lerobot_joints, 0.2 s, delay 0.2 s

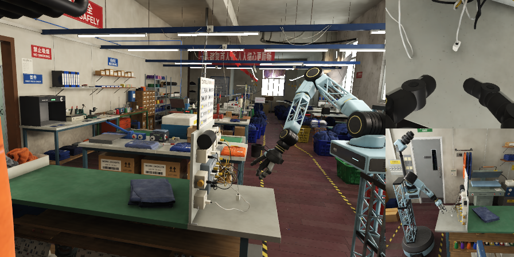R joints 79 58 49 142 22 -30 9, 531 -196 185, 56 5 -83, 9 -100 0, 35, tips 0 -30 176, 30 124 157, 0 28 178, -30 125 157. Torso joints 712. Base. Camera 876 1412 702, 4 -99 -15, -100 -5 3
{"j1.pos": 79.4, "j2.pos": 58.2, "j3.pos": 48.8, "j4.pos": 141.7, "j5.pos": 21.8, "j6.pos": -29.9, "j7.pos": 8.5, "grip.pos": 23, "thumb_x.pos": 0.0, "thumb_y.pos": -30.4, "thumb_z.pos": 175.8, "index_x.pos": 30.3, "index_y.pos": 124.4, "index_z.pos": 156.9, "middle_x.pos": 0.0, "middle_y.pos": 28.3, "middle_z.pos": 178.0, "ring_x.pos": -30.3, "ring_y.pos": 125.1, "ring_z.pos": 156.5, "t1.pos": 711.5, "forward.pos": 0.0, "left.pos": 0.0, "turn_left.pos": 0.0}

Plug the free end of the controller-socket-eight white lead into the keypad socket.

{"j1.pos": 83.8, "j2.pos": 72.2, "j3.pos": 43.1, "j4.pos": 139.8, "j5.pos": -5.2, "j6.pos": -38.9, "j7.pos": 17.3, "grip.pos": 23, "thumb_x.pos": 0.0, "thumb_y.pos": -30.3, "thumb_z.pos": 175.8, "index_x.pos": 30.3, "index_y.pos": 123.9, "index_z.pos": 157.5, "middle_x.pos": 0.0, "middle_y.pos": 28.1, "middle_z.pos": 177.9, "ring_x.pos": -30.3, "ring_y.pos": 125.0, "ring_z.pos": 156.6, "t1.pos": 712.3, "forward.pos": 0.0, "left.pos": 0.0, "turn_left.pos": 0.0}
